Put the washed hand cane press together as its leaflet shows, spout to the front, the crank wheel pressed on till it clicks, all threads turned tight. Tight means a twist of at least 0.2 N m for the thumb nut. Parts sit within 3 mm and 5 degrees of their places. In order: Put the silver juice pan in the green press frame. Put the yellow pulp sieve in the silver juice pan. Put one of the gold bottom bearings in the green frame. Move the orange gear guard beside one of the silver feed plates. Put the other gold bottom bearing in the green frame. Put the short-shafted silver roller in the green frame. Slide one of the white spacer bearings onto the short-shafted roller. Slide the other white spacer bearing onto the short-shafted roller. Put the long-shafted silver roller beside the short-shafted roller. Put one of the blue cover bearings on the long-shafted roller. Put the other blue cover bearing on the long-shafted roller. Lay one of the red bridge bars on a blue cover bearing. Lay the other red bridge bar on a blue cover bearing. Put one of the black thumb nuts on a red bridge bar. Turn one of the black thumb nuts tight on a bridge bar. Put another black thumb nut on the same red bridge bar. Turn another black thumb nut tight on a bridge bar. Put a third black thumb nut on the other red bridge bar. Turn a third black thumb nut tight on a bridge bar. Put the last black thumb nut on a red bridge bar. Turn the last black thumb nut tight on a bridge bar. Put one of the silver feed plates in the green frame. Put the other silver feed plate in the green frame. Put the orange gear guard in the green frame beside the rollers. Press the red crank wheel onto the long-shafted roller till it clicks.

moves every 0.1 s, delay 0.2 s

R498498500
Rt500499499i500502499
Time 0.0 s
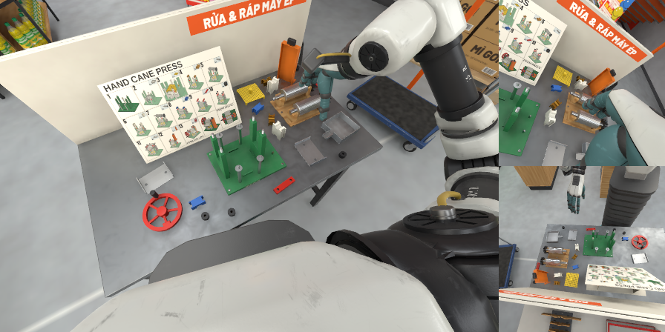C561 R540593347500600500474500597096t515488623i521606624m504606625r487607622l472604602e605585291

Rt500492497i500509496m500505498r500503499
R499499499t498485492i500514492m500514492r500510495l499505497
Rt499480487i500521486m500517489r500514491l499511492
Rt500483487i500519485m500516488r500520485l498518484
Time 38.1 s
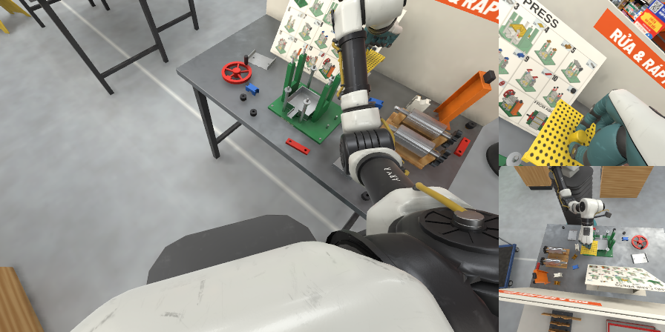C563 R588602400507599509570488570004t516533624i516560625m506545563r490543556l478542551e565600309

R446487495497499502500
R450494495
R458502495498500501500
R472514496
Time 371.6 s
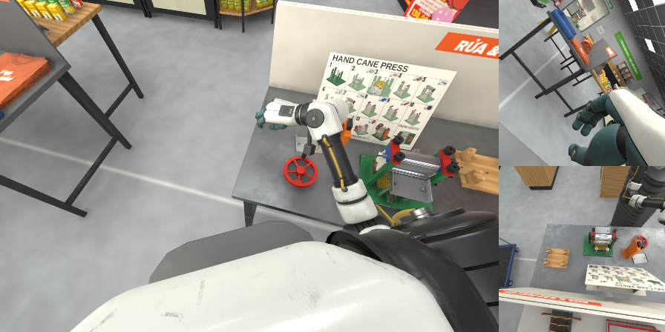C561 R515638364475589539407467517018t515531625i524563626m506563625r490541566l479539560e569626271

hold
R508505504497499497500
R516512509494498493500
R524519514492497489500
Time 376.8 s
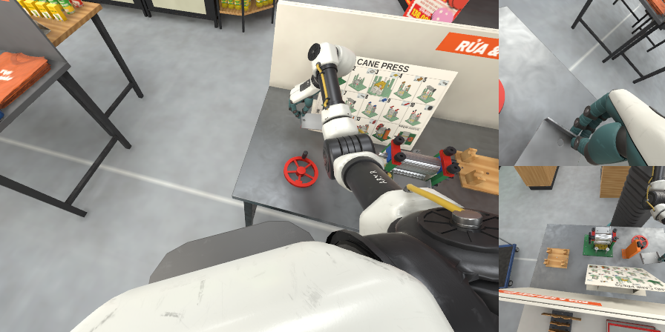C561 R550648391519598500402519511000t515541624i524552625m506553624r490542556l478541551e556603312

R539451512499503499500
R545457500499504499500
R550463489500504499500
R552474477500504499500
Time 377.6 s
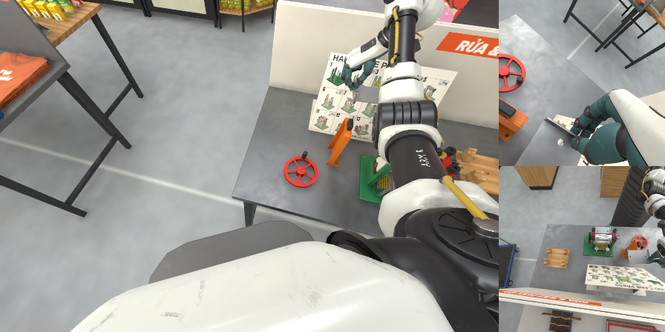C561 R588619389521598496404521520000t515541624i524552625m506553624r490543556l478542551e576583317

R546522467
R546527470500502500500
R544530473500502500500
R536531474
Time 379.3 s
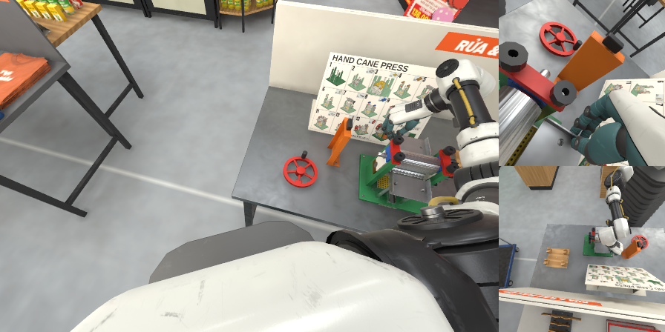C561 R623646360520598495406520526000t515541624i524552625m506553624r490543556l478542551e608586286

hold
R499497498
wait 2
R498498499499501499500
R497500499499502498500
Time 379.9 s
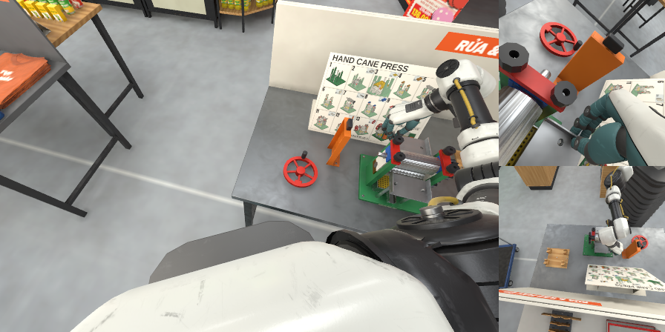C561 R623646360520598495406520526000t515541624i524552625m506553624r490543556l478542551e608586285

R497504499
R498506499
R499507499
R499507498
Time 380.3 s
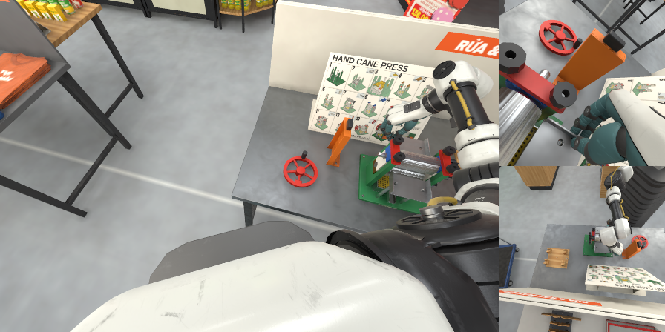C561 R623647360521598494406522527000t515541624i524552625m506553624r490543556l478542551e608587285

hold
Rt505544472m498482490
hold
hold
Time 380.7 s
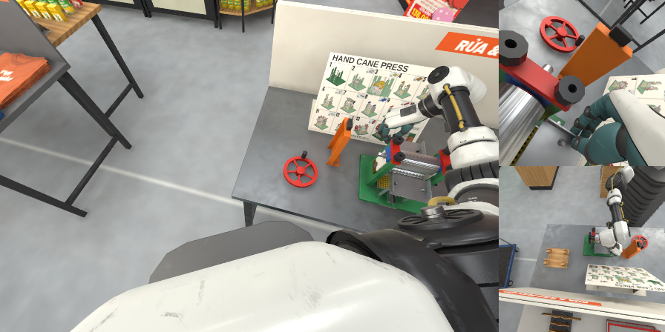C561 R623651360521598494406522528000t515541624i524552625m506553624r490543556l478542551e606588286

R499498499500500500500t502525489i497489495m499490495
Rt501500500i500500501m499500500
Rt500498500i500502500m500502500
Rt500496500i500504500m500504500
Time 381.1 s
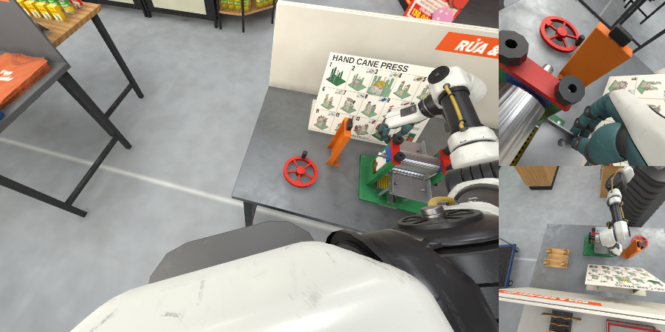C561 R623651360521598494406521528000t515541624i524552625m507553625r490543556l478542551e606588286

Rt500491499i501513501m500510500r500499502l500499501
Rt500491499i500511499m499510500r500498506l501498505
Rt500494500i500506500m499505501r500499504l500499504
Rt500499500i500500499r500497504l501498504
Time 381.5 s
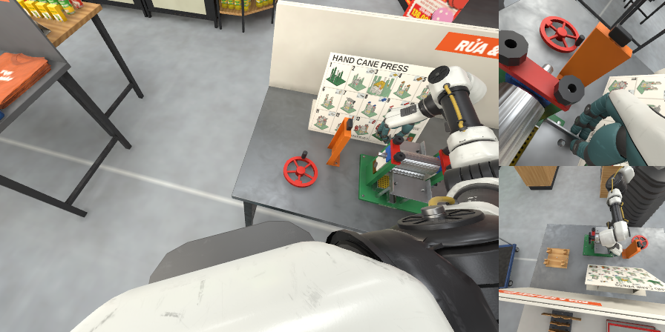C561 R623651360521598494406522528007t515536624i524558626m507557625r490543556l478542551e606589287

R499491500i500498500r500499505l501499504
R500478503l501499504
R496470506501502500500
R487472509501504499500r500500502
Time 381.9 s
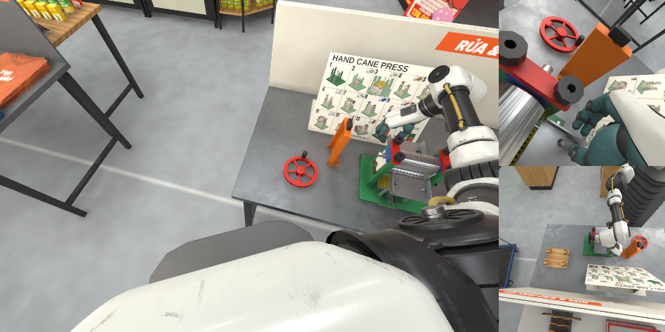C561 R623650360521598494406522527018t515530624i524563625m506563626r490540562l478539556e606588287

R475475514502509498500l500500501
R459476521504516498500r500500501
R450475525506520497500
R447475526506520497500
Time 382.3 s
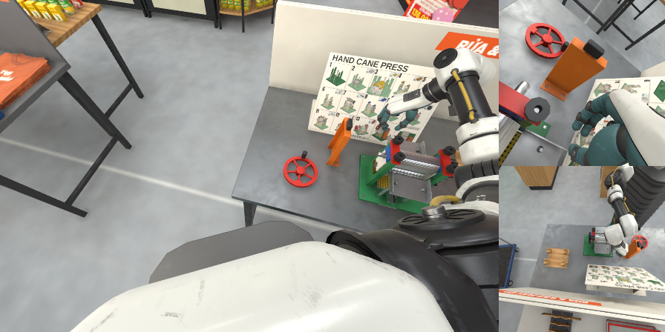C561 R618638365522597494409522535017t515531624i524562625m506562626r490540566l479539559e608585286

R446475527506520498500
R448476526506520498500
R453478524505518497500
R461481520504515497500
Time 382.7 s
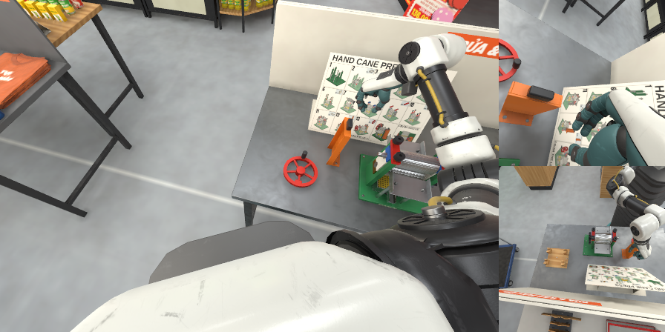C561 R596628377524597496424522562017t515531624i524562625m506562626r490540566l478539559e603592288

R473487513503510498500
R488493505
R498497499500501500500
hold
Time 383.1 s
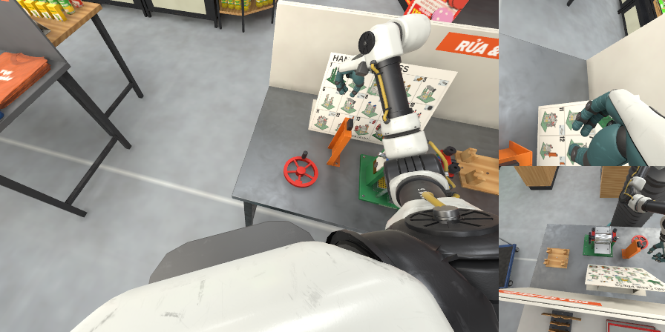C561 R579621385527596496441520578017t515531624i524562625m506562626r490540566l478539559e585602298

hold
B497499497
B489496488
B477493476
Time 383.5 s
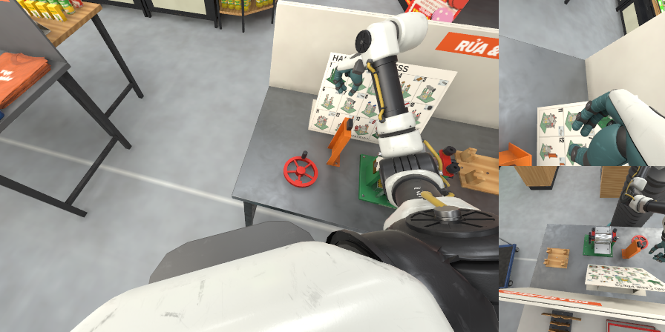C561 R579620386526596495442520579017t515531624i524562625m506562626r490540566l478539559e584602299

R503497494501500500500 B466490466
B458488458
B454487454
R498498499 B454488453
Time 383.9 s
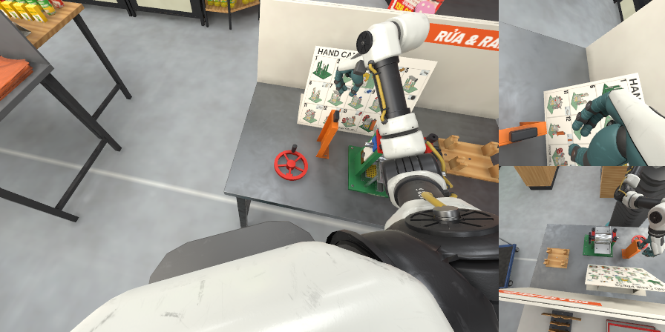C562 R580621384527596495442520579017t515531624i524562625m506562626r490540566l478539559e588602295

B458489457
B466490464
B476493474
B487496486
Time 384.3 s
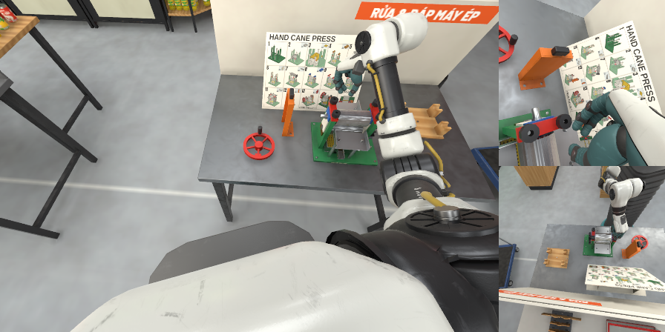C561 R578620386526596496442519579017t515531624i524562625m506562626r490540566l478539559e583602300

hold
hold
hold
hold
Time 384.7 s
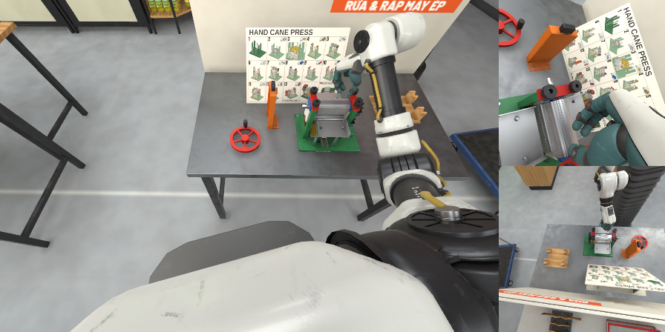C561 R578620387526596496442519579017t515531624i524562625m506562626r490540566l478539559e583603301

hold
hold
hold
hold
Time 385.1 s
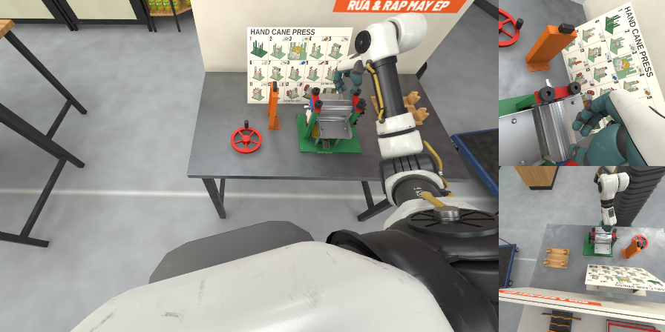C561 R579621385527596496442520579017t515531624i524562625m506562626r490540566l478539559e585602298

hold
Rt500498501i500503501m500500499
Rt500489502i499514503m499491491
R500498498t500474502i498530502m499481474
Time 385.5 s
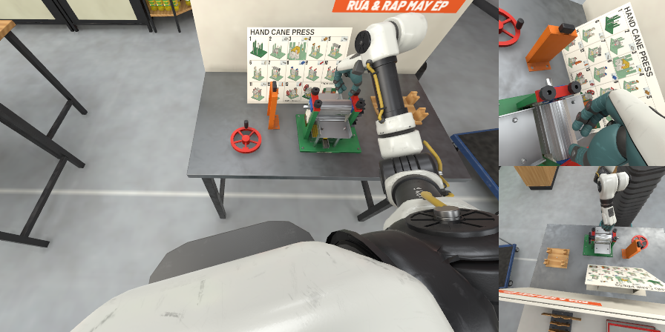C561 R579620386527596496442520579017t515531624i524562625m506562626r490540566l478539559e584602298

Rt500464499i495536499m500482459
Rt500467497i495529496m501492463
Ri493516496m501499478
Rm500499491
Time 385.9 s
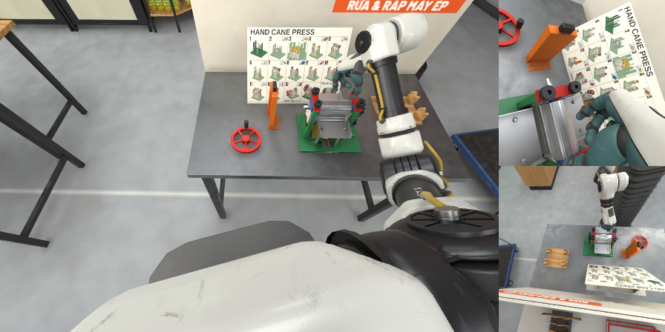C561 R579621386527596496442520579044t515508627i522590628m505544600r490540566l478539559e585602298

Rm500500494
Rm500500496
R490498503501503501500
R476498508502508503500
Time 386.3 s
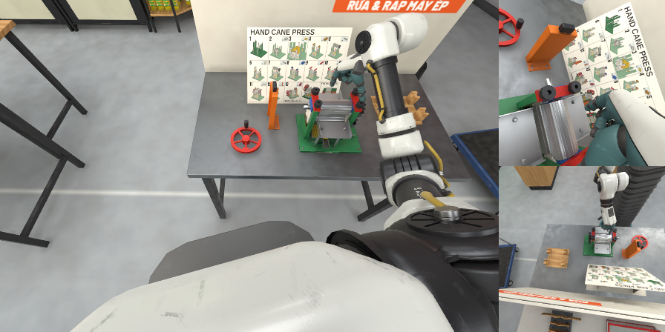C561 R579621386527596496442520579071t515488623i515606624m506543577r490540566l478539559e585602298

R461499514502512505500
R450499520503516506500
R443499523504519507500
R440499523504520507500
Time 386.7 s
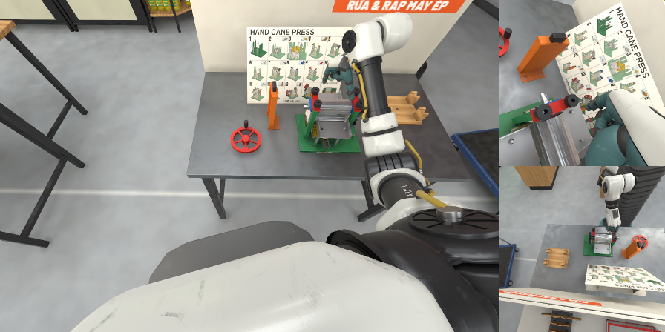C561 R569621389522598495450515585072t515488623i515606624m506543574r490540566l478539559e574605302

R440499523504520507500
R441499522505520507500
R446499519505518506500
R455498516504515505500
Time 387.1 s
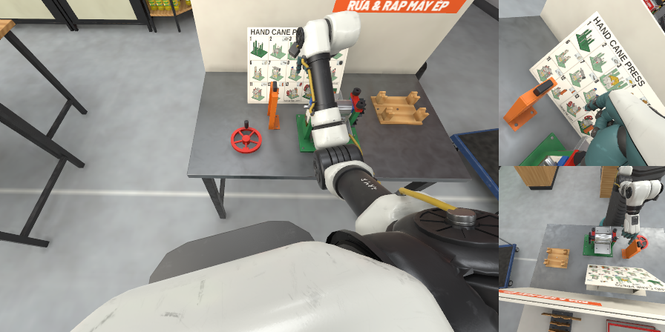C561 R544621400509599496476507597072t515488623i515606624m506543574r490540566l478539559e548607308

R472498510503510504500
R489498504
R498499500
hold
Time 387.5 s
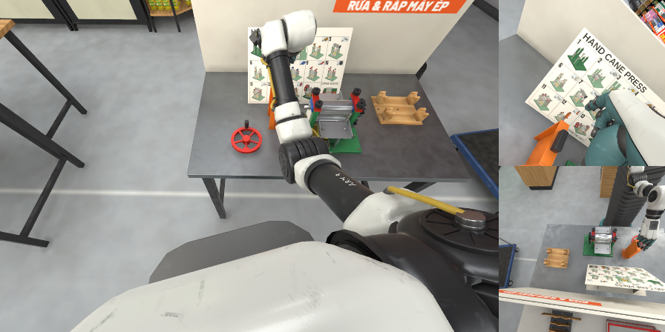C561 R525621407500600500497500600072t515488623i515606624m506543574r490540566l478539559e531604310

hold
hold
R499510498
R500523497
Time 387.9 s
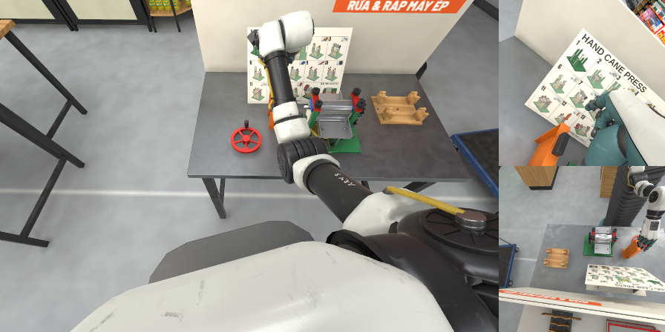C561 R525621407500600500498500600072t515488623i515606624m506543574r490540566l478539559e530604310

R500529497
R500529498500500500500
R500527498
R499522499
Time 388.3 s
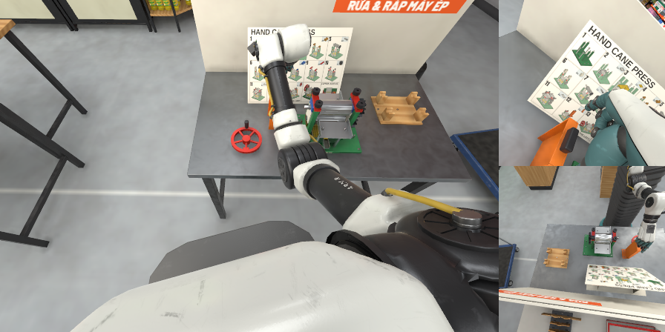C561 R525630407500600500498500600072t515488623i515606624m506543574r490540566l478539559e531607308

R499512499
hold
R499498498
hold
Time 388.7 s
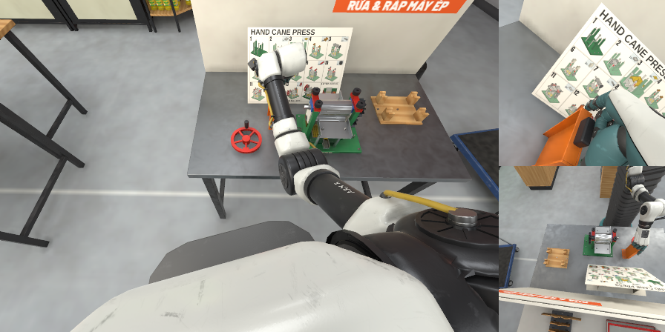C561 R525640407500600500498500600072t515488623i515606624m506543574r490540566l478539559e532609305

Rt500505501i500490502
Rt500511501i500482502
Rt500516501
Rt500511501i500499500
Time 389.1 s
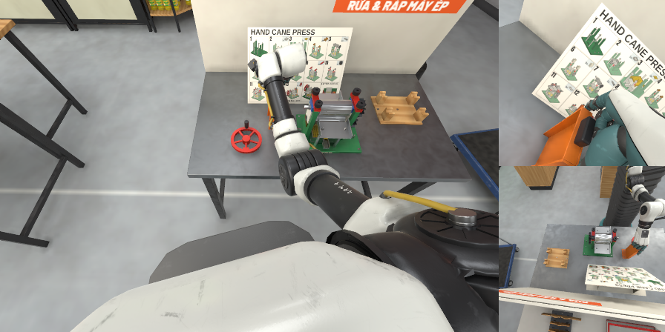C561 R525640407500600500498500600070t515489623i515604624m506543574r490540566l478539559e532609305

Rt500511502i500491501m500500499r500500499l500500499
Rt501528502i502469500m500500497r500500497l501501498
Rt502545496i504449492l501500497
Rt502548494m500500497r500500497l501501497
